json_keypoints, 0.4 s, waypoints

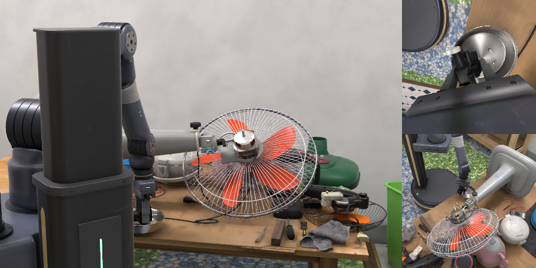R 314 -392 56, 0 0 -100, 98 -19 0, 52. Camera -1120 416 683, 79 -57 -22, -58 -82 1
{"arm": {"points": [314.4, -392.2, 176.4, 279.0, -385.0, 56.5, 349.7, -398.6, 56.4]}}

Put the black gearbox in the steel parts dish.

{"arm": {"points": [317.0, -391.9, 174.2, 286.2, -385.6, 54.3, 347.1, -397.4, 54.1]}}
